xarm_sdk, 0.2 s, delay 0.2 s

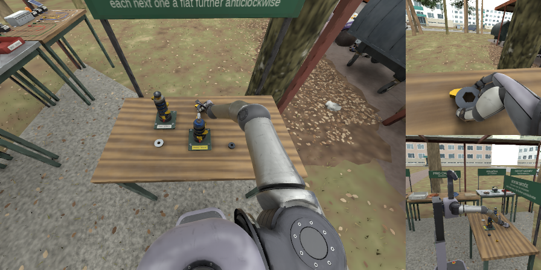R 725 -124 11, 46 52 -72, 74 -67 0, 33, tips 13 8 105, 13 70 105, 5 37 60, -8 34 53. Base. Head -11 57. Camera 121 -15 627, 54 -10 -84, -19 -98 0
arm.set_servo_cartesian([725.1, -123.6, 11.3, -179.8, -44.0, 47.9])
arm.set_gripper_position(351)
arm.move_thumb(13.0, 7.5, 104.6)
arm.move_index(12.8, 70.4, 105.4)
arm.move_middle(5.2, 36.6, 59.6)
arm.move_ring(-8.3, 33.8, 52.7)
base.move(0.0, 0.0, 0.0)
head.move(-11.0, 56.6)

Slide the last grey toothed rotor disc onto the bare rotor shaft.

arm.set_servo_cartesian([718.4, -122.4, 52.2, -179.9, -44.0, 47.9])
arm.set_gripper_position(190)
arm.move_thumb(13.0, 26.1, 102.7)
arm.move_index(13.9, 52.5, 103.4)
arm.move_middle(5.2, 36.6, 54.9)
arm.move_ring(-8.3, 33.8, 50.7)
base.move(0.0, 0.2, 0.0)
head.move(-11.1, 56.5)
